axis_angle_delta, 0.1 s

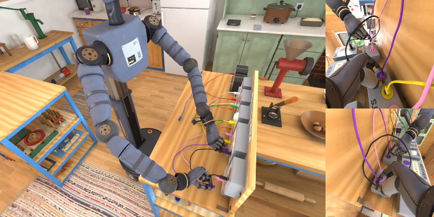R 707 -255 918, 80 17 -58, -21 98 0, 2, tips 14 35 125, 16 58 126, 7 45 64, -10 43 56, -22 41 51. L 692 -41 919, 80 13 -58, -16 99 0, 11, tips 15 -29 124, 16 -66 125, 7 -44 66, -10 -41 59, -22 -40 53. Base. Camera 745 -577 1691, -45 56 -70, 82 57 -7

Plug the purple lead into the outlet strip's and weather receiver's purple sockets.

right position: 0.0 0.0 0.0; gripper: 0.0; thumb: 0.1 0.8 -0.2; index: 0.1 -0.9 -0.3; middle: 0.0 0.0 0.0; ring: -0.1 0.0 0.0; little: 0.0 0.0 0.1
left position: 0.0 0.0 0.0; gripper: 1.2; thumb: 0.0 0.1 0.0; index: 0.0 0.0 0.0; middle: 0.0 0.0 0.6; ring: 0.0 0.1 0.4; little: 0.1 0.1 0.3
base: 0.0 0.0 0.0
